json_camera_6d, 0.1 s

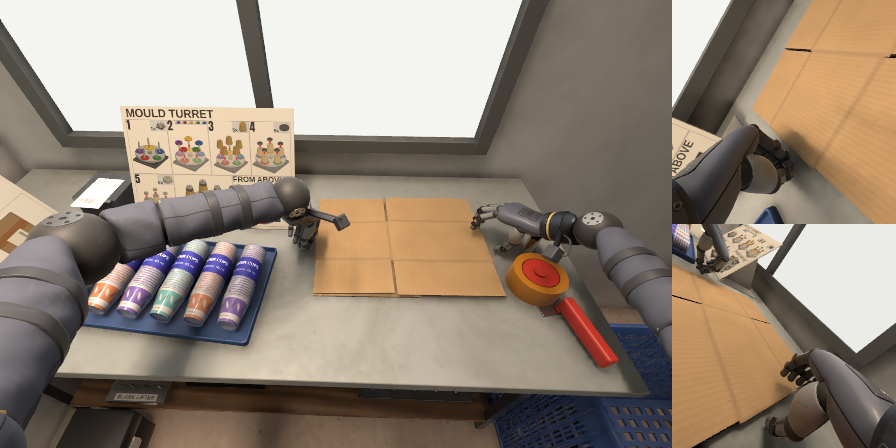R 371 30 775, -22 47 86, -59 -76 27, 59, tips 15 10 124, 21 83 125, 4 84 125, -12 83 122, -28 85 109. L -76 52 768, -21 77 60, -32 52 -79, 0, tips 15 -43 124, 22 -53 125, 4 -50 125, -12 -51 122, -28 -53 109. Base. Head 4 46. Camera 1392, 0 -70 -72
{"right": {"position": [0.371, 0.030, 0.775], "rotation": [-0.777, 0.449, -0.442, -0.592, -0.761, 0.267], "gripper": 0.059, "thumb": [0.015, 0.010, 0.124], "index": [0.021, 0.083, 0.125], "middle": [0.004, 0.084, 0.125], "ring": [-0.012, 0.083, 0.122], "little": [-0.028, 0.085, 0.109]}, "left": {"position": [-0.076, 0.052, 0.768], "rotation": [0.924, 0.356, -0.140, -0.322, 0.525, -0.788], "gripper": 0.000, "thumb": [0.015, -0.043, 0.124], "index": [0.022, -0.053, 0.125], "middle": [0.004, -0.050, 0.125], "ring": [-0.012, -0.051, 0.122], "little": [-0.028, -0.053, 0.109]}, "base": [0.000, 0.000, 0.000], "head": [0.062, 0.800]}

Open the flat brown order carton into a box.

{"right": {"position": [0.366, 0.038, 0.784], "rotation": [-0.777, 0.452, -0.438, -0.592, -0.763, 0.261], "gripper": 0.058, "thumb": [0.015, 0.010, 0.124], "index": [0.021, 0.083, 0.125], "middle": [0.004, 0.084, 0.125], "ring": [-0.012, 0.084, 0.122], "little": [-0.028, 0.085, 0.109]}, "left": {"position": [-0.071, 0.060, 0.777], "rotation": [0.924, 0.356, -0.141, -0.322, 0.525, -0.788], "gripper": 0.000, "thumb": [0.015, -0.047, 0.123], "index": [0.021, -0.051, 0.125], "middle": [0.004, -0.048, 0.125], "ring": [-0.012, -0.052, 0.122], "little": [-0.028, -0.053, 0.109]}, "base": [0.000, 0.000, 0.000], "head": [0.061, 0.800]}
